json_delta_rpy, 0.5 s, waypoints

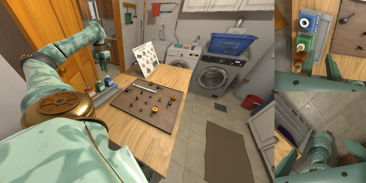R 432 -115 260, 0 0 -100, 0 -100 0, 110. L 274 649 220, -1 1 -100, 36 -93 -1, 26. Base. Head 55 39. Camera 129 70 489, 45 63 -63, 82 -57 0

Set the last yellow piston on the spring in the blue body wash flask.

{"right": {"position": {"x": 0.1, "y": 0.0, "z": 0.2}, "rotation": {"roll": 0.1, "pitch": 0.0, "yaw": 0.0}}, "left": {"position": {"x": 138.8, "y": -143.3, "z": -33.6}, "rotation": {"roll": 0.1, "pitch": -0.1, "yaw": -13.1}}, "base": {"forward": 0.0, "left": 0.1, "turn_left": 0.0}}
